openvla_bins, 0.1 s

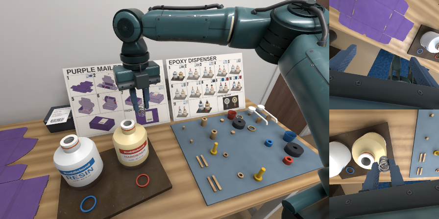R -70 -12 441, 1 81 59, 90 -26 34, 22. L -542 -25 146, 0 81 59, 88 -28 38, 110. Base. Head -19 36. Camera 490, 0 -80 -59

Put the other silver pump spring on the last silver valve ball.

119 132 125 128 128 128 28 128 128 128 128 128 128 255 128 128 128 128 128
